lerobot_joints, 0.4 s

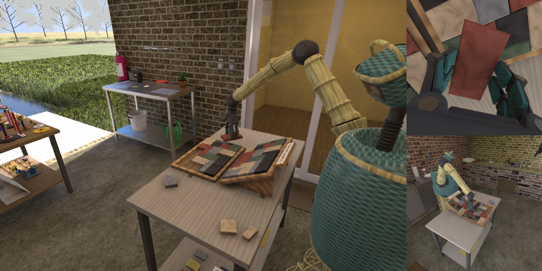R joints 144 18 -4 96 -17 -48 124, 764 -416 124, -1 0 -100, 80 -60 -1, 65. Torso joints 567. Base. Camera 192 806 756, 49 -76 -43, -84 -54 -1
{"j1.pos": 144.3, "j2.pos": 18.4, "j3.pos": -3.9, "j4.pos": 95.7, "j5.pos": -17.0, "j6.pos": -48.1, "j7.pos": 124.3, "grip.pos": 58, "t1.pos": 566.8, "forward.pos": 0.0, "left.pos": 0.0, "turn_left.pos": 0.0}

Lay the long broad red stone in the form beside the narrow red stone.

{"j1.pos": 138.0, "j2.pos": 15.9, "j3.pos": 4.0, "j4.pos": 86.3, "j5.pos": -18.6, "j6.pos": -52.9, "j7.pos": 117.4, "grip.pos": 49, "t1.pos": 565.8, "forward.pos": 0.0, "left.pos": 0.0, "turn_left.pos": 0.0}
